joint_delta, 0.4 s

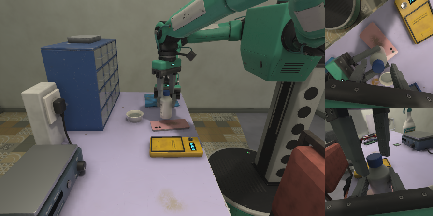R joints 84 10 -117 87 -105 -19 9, 567 221 93, 11 98 -17, 99 -11 0, 44. L joints -64 140 55 106 105 -68 -167, 568 216 140, 0 0 -100, 70 72 0, 54. Torso joints 545. Camera 618 888 375, -5 -91 -41, -100 4 3

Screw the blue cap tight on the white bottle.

R499501501500501501498491 L503500501500503497499500
